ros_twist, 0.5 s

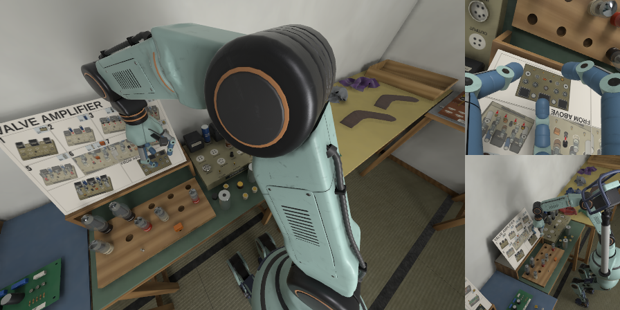R 455 206 232, -1 -1 -100, 13 99 -1, 49, tips 0 -33 147, 28 16 147, -29 16 147. Base. Camera 43 170 629, 55 -34 -77, -52 -85 0

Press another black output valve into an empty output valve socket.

twist: {linear: {x: -0.044, y: 0.225, z: -0.037}, angular: {x: 0.01, y: -0.02, z: -0.17}}
gripper: {position: 0.050}
thumb: {thumb_x: 0.000, thumb_y: 0.000, thumb_z: 0.000}
index: {index_x: 0.000, index_y: 0.000, index_z: 0.000}
middle: {middle_x: 0.000, middle_y: 0.000, middle_z: 0.000}
cmd_vel: {linear: {x: 0.000, y: 0.000}, angular: {z: 0.000}}
